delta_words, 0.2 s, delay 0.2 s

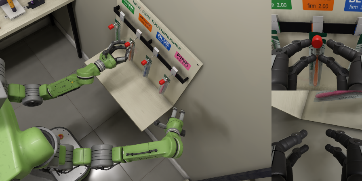R 300 1128 356, 27 64 72, 22 -77 60, 36, tips 18 -26 147, 18 26 146, -18 26 147, -18 -26 147. L 53 1071 690, 75 -4 66, 66 0 -75, 29, tips 19 26 144, 18 -19 145, -18 -8 144, -18 11 145. Base. Camera 1389, 9 92 39, 100 -10 0

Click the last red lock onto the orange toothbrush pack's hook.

R right 0 close 1t500500500i500500500m500500500r500499500 L near 1 tipaway 0 open 9t500500503i500492502m500482503r500515502 B500500500
